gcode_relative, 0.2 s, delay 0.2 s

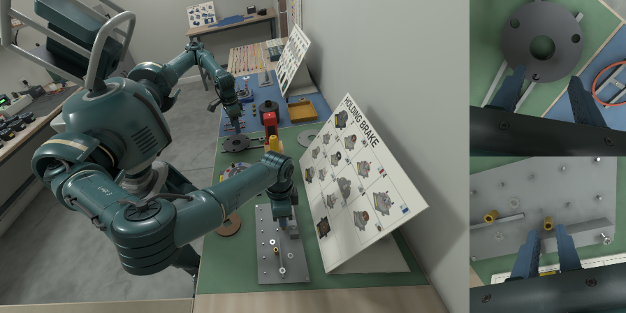R 490 -150 62, 0 0 -100, -11 99 0, 21. L 296 290 88, 0 0 -100, -44 90 0, 53. Base. Camera 526 -527 637, -24 73 -64, 97 14 -20

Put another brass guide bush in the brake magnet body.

T1 G91 G1 X0.5 Y-0.3 Z-8.9
